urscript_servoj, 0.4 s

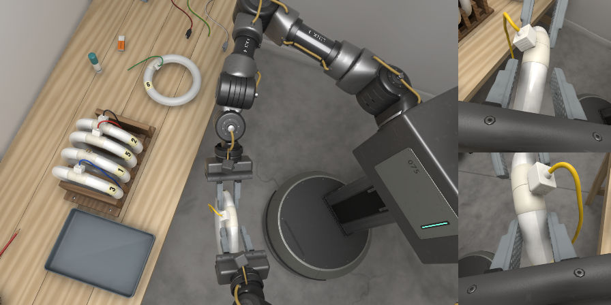R joints 103 61 -100 120 -34 10 -96, 531 -194 258, 33 74 -59, 93 -35 8, 29. L joints 90 6 -73 67 -63 31 -132, 556 -124 281, -25 -79 -56, -93 36 -9, 39. Torso joints 753. Camera 671 -91 1141, -22 -24 -95, -89 46 9
servoj([1.7940, 1.0697, -1.7390, 2.0890, -0.5945, 0.1711, -1.6677]) # right
rq_move(187) # right
servoj([1.5626, 0.1050, -1.2661, 1.1699, -1.0992, 0.5457, -2.2988]) # left
rq_move(164) # left
set_torso([0.753])

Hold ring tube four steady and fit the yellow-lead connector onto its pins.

servoj([1.7974, 1.0927, -1.7339, 2.1124, -0.5992, 0.1367, -1.6245]) # right
rq_move(255) # right
servoj([1.5814, 0.2375, -1.2283, 1.2890, -1.1473, 0.5847, -2.2797]) # left
